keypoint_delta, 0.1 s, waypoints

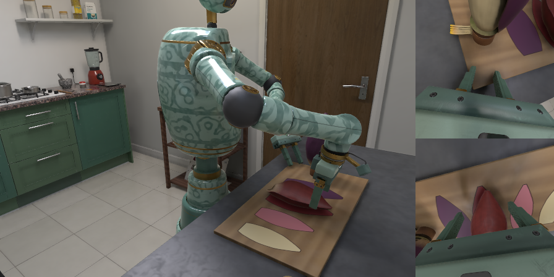R 310 448 735, -13 99 11, -61 1 -79, 100. L 329 486 1052, 27 76 -59, -91 0 -41, 40. Base. Camera 512, -1 34 94, 100 4 0

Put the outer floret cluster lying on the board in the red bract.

R509455501500500499500500499 L500504499499501501499501502 B500500500
